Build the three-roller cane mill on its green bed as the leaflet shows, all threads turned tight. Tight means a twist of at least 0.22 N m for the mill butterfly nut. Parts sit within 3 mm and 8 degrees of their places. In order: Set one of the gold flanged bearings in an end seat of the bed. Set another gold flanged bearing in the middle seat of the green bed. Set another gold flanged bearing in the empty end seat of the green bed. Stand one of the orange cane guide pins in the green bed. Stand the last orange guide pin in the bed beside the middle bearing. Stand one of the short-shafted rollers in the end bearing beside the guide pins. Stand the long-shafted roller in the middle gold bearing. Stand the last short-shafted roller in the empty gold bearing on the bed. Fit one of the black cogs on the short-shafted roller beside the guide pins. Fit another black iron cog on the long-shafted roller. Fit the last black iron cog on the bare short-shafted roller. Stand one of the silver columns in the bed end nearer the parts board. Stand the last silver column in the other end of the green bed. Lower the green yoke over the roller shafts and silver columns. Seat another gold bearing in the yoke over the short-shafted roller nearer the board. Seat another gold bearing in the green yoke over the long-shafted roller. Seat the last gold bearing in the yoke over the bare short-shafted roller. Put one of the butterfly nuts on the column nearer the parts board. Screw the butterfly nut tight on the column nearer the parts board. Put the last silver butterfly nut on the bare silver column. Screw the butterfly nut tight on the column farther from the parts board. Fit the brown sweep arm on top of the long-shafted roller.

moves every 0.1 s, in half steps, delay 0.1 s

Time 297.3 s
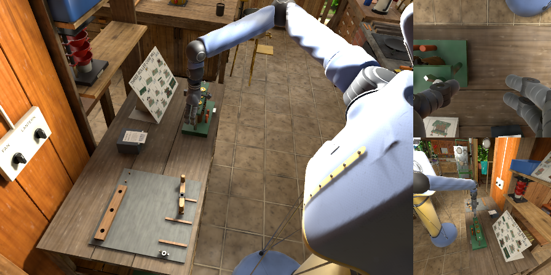C547 R497732503500600500478500402070t500453675i515545676m485545677e590612544

R492496503
R493498505
R493498505
R495496506
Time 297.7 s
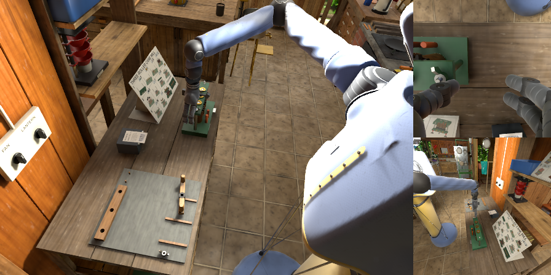C547 R495732504500600500478500402070t500453675i515545676m485545677e589612544

R496496508
R497498507t500498500
R497498507e496496498
R500498507
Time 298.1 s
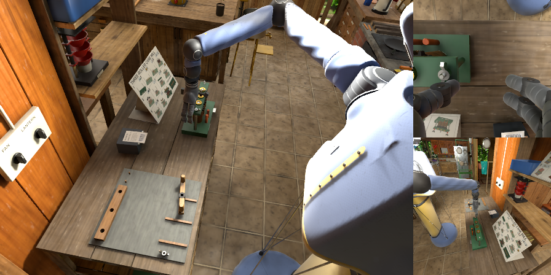C547 R494732506500600500478500402069t500454675i515545676m485545677e589612544

R500496507t500497500
R500496507
R501496509t500496500
R504496509
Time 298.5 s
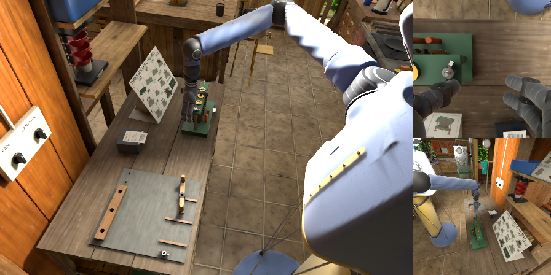C547 R493732507500600500478500402069t500454675i515545676m485545677e589611544

R504496509
R506498508t500495500
R506498508
R506498505t500494500
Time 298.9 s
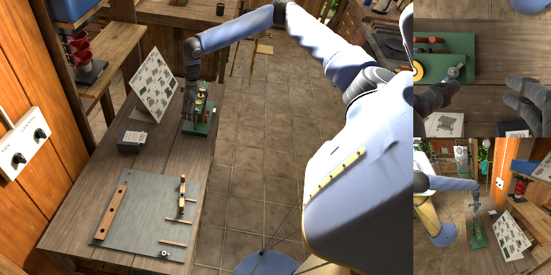C547 R493732510500600500479500402068t500455675i515545676m485545677e590611544

Rt500493500
hold
Rt500493500
hold
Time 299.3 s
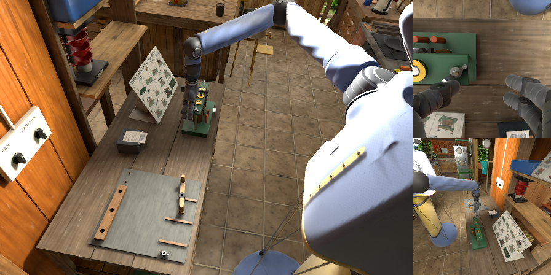C547 R494732510500600500479500402069t500454675i515545676m485545677e590611544

hold
R506496501t500494501
R507496503
R508496504t500494501
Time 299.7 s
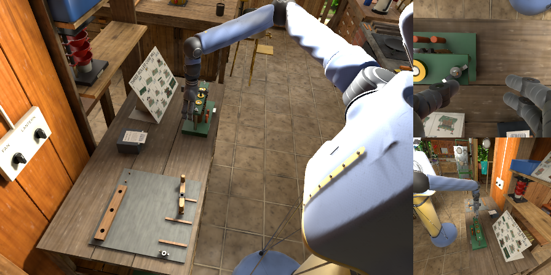C547 R494732510500600500479500402069t500453674i515545676m485545677e590611545

R509498506
R513498508
R515498507
R515498507
